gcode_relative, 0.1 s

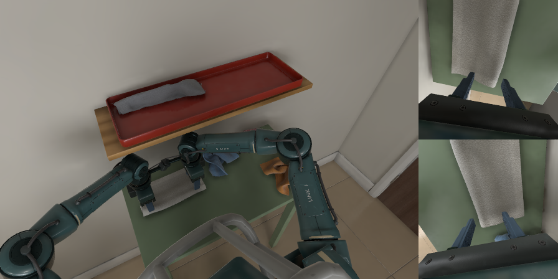R 527 -110 63, 3 0 -100, 100 1 3, 60. L 519 64 63, 4 1 -100, -100 0 -4, 60. Base. Camera 53 44 836, 60 -29 -75, -44 -90 -1

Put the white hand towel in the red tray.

T1 G91 G1 X0.8 Y-0.9 Z-8.0 A-0.1 B0.7 C0.0 S68.0
T2 G91 G1 X-1.4 Y-0.2 Z-8.0 A-0.1 B0.7 C0.0 S59.8
